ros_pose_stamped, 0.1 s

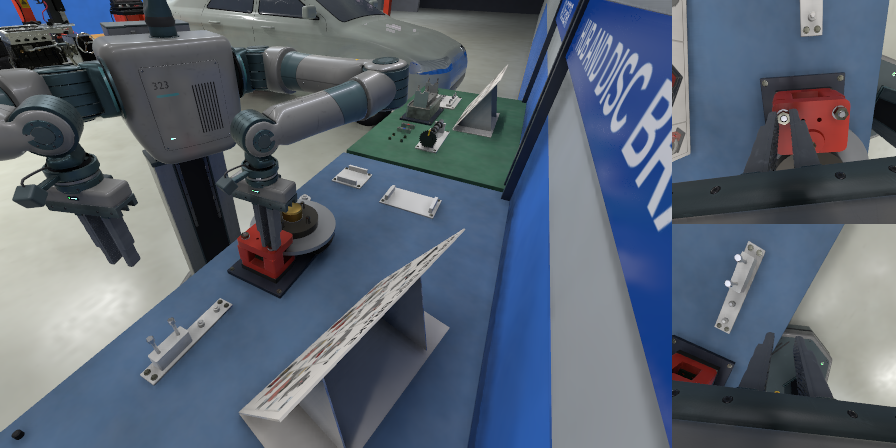R 419 -271 179, 0 0 -100, -73 -68 0, 28. L 501 0 131, -1 0 -100, -89 -46 0, 16. Base. Camera 1006 -225 607, -60 50 -62, 62 78 2
right_pose: {position: {x: 0.4185, y: -0.2713, z: 0.1785}, orientation: {x: -0.916, y: 0.401, z: -0.001, w: 0.001}}
right_gripper: {position: 0.0277}
left_pose: {position: {x: 0.5014, y: -0.0005, z: 0.1311}, orientation: {x: 0.854, y: -0.520, z: -0.003, w: 0.000}}
left_gripper: {position: 0.0161}
base: {forward: 0.0000, left: 0.0000, turn_left: 0.000}

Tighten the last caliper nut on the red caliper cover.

right_pose: {position: {x: 0.4188, y: -0.2714, z: 0.1785}, orientation: {x: -0.916, y: 0.401, z: -0.001, w: 0.000}}
left_pose: {position: {x: 0.5029, y: -0.0004, z: 0.1312}, orientation: {x: 0.857, y: -0.516, z: 0.001, w: -0.001}}
left_gripper: {position: 0.0311}
base: {forward: -0.0001, left: 0.0000, turn_left: -0.001}
